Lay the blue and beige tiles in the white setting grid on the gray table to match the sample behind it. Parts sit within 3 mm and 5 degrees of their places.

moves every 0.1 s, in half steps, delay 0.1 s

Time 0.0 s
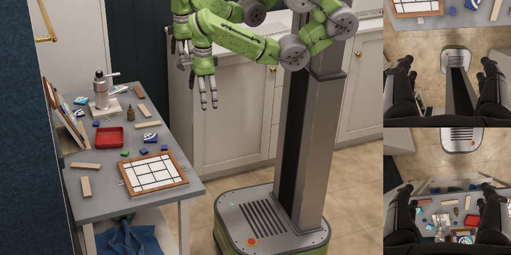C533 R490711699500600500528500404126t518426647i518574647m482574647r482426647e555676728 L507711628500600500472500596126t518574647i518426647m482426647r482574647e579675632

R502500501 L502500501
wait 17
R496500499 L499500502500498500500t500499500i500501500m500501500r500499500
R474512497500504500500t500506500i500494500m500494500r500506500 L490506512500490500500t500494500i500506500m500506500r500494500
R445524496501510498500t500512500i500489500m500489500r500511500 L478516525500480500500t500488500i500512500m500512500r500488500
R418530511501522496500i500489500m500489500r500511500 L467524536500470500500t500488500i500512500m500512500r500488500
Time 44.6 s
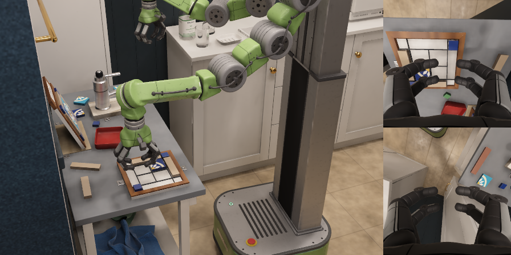C533 R455718760500600499427500432030t518477630i518523631m482523631r482478631e526678736 L457741576499600499406499466030t518523630i518477630m482477631r482523630e527679607

R487502565502544501500 L540454607502504499500
R495502532502524501500 L534478591502504499500
R500498508 L527494566502504499500
Re503492497 L515502534e509506513
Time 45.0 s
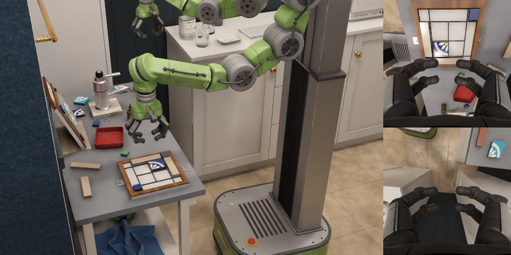C533 R452718772501600499411500454030t518477630i518523631m482523631r482478631e519678742 L464732597499600499405499469030t518523630i518477630m482477631r482523630e536685618

Le497506503
hold
hold
hold
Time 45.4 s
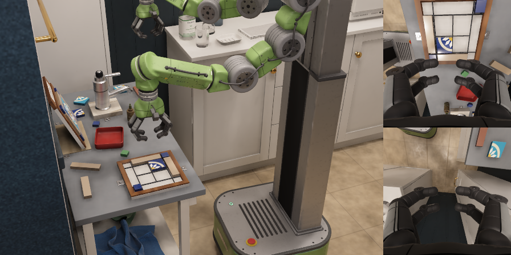C533 R452718772500600499411500454030t518477630i518523631m482523631r482478631e519678742 L465733599500600500405500469030t518523630i518477630m482477631r482523630e538687620

hold
hold
L502500499
hold
L502500499
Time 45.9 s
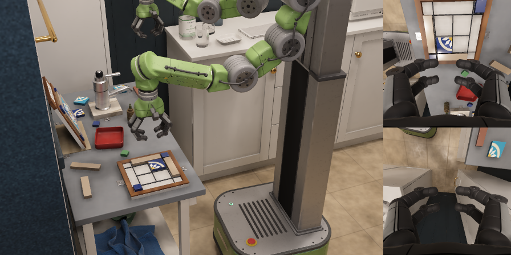C533 R452718772500600499411500453030t518477630i518523631m482523631r482478631e519677742 L465733599500600500405500469030t518523630i518477630m482477631r482523630e537687620

hold
hold
B502502501
B510509503
R502498499 B520519505
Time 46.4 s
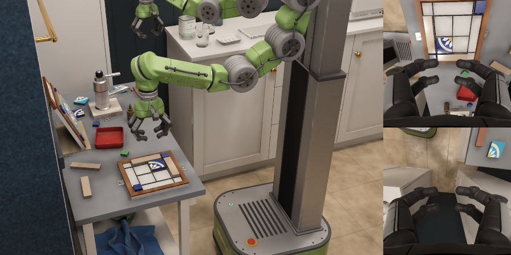C533 R451718771500600499412500453030t518477630i518523631m482523631r482478631e519677742 L465733598500600500405500469030t518523630i518477630m482477631r482523630e537687620

R498498491502500501500 B530528508
B537535511
B543540512
B545543512
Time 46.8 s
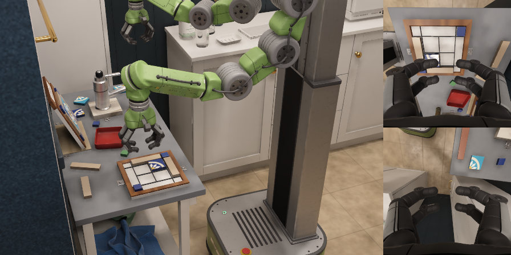C533 R440718751500600500413500451029t518477630i518523631m482523631r482478631e510678726 L458733579500600500406500467030t518523630i518477630m482477631r482523630e531687605

B544542512
B539538512
B533532510
B526524508
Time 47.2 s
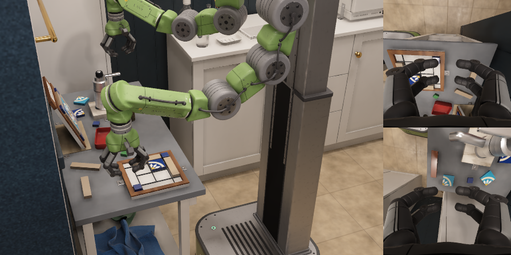C533 R425718723500600500415500448029t518477630i518523631m482523631r482478631e496678702 L448734552500600501407500463030t518523630i518477630m482477631r482523630e521687581

L505496506498500499500 B517515505
hold
hold
hold
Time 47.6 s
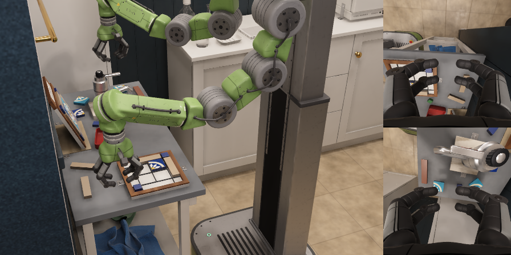C533 R420718714500600500415500447029t518477630i518523631m482523631r482478631e490678691 L446734543500600500407500462030t518523630i518477630m482477631r482523630e517687571

hold
hold
hold
L500502494
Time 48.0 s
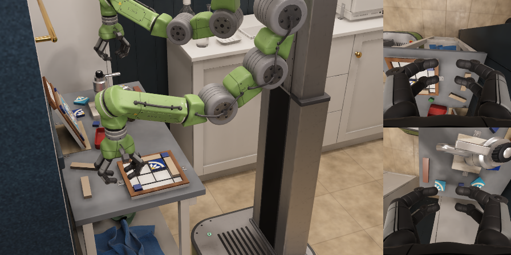C533 R421718716500600500415500447029t518477630i518523631m482523631r482478631e490678691 L447733545500600500407500462030t518523630i518477630m482477631r482523630e517687571

hold
hold
hold
R504504501 L504504501
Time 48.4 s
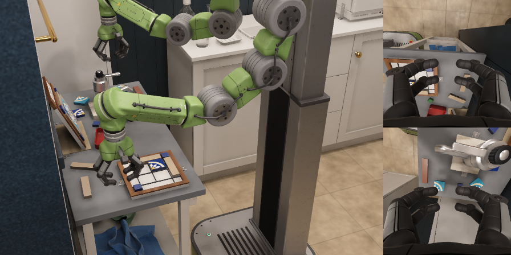C533 R420718715500600500415500447029t518477630i518523631m482523631r482478631e490678691 L446733544500600500407500462030t518523630i518477630m482477631r482523630e517687571

R501518498e498520499 L502520499e496518499
R501534498e496534499 L501534498e496534499
R501540498e498542499 L501540498e496542499
R502532499e498536499 L501532498e496536499
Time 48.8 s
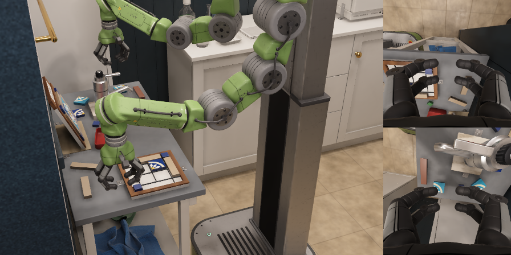C533 R420724716500600500415500447029t518477630i518523631m482523631r482478631e490682691 L446739544500600500407500462030t518523630i518477630m482477631r482523630e517691571

R504518499e498522499 L502520501e498522499
R504504501 L504504501
hold
hold
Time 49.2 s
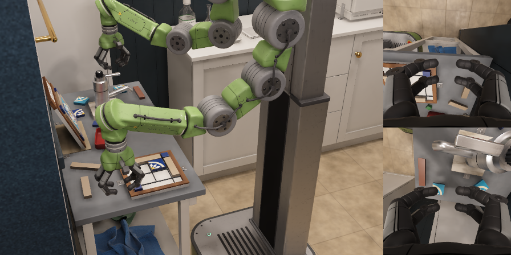C533 R420727716500600500415500447029t518477630i518523631m482523631r482478631e490687691 L446742544500600500407500462030t518523630i518477630m482477631r482523630e517696571

hold
R498502499 L505498497500498500500
R485518502 L525486486500488500500
R469538508500498500500 L550474473500478500500
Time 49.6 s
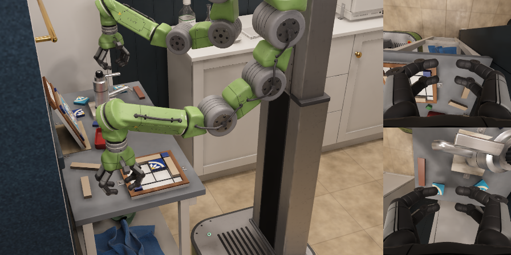C533 R420728716500600500415500447029t518477630i518523631m482523631r482478631e490687691 L447742544500600500408500461030t518523630i518477630m482477631r482523630e517696571

R453556511 L576466462500468500500
R442566514499496502500 L593464454500460500500
R435570515501496502500 L601468448501456498500
R437568515 L601472446501456498500
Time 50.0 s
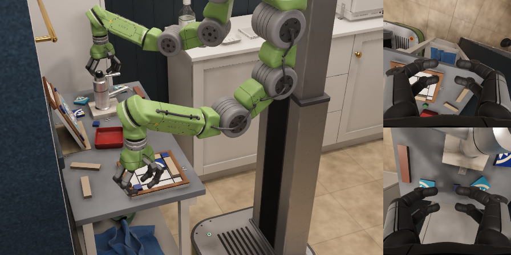C533 R409741718501600499416500445029t518477630i518523631m482523631r482478631e482690694 L463735536499600499421499439030t518523630i518477630m482477631r482523630e527697570

R451558511501498502500 L601476446501454498500
R467544507 L603476447501454498500
R484522504 L605478445501454498500
L603482447501456498500
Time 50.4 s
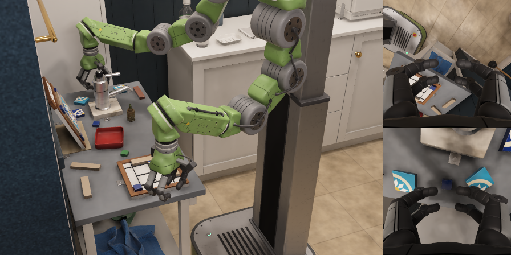C533 R399752721501600500417501444029t518477630i518523631m482523631r482478631e472689696 L485729524499600500445499416030t518523630i518477630m482477631r482523630e539695571

L584488456501464498500
R502498499 L561494468501474498500
L532498482501484498500
Le511460512
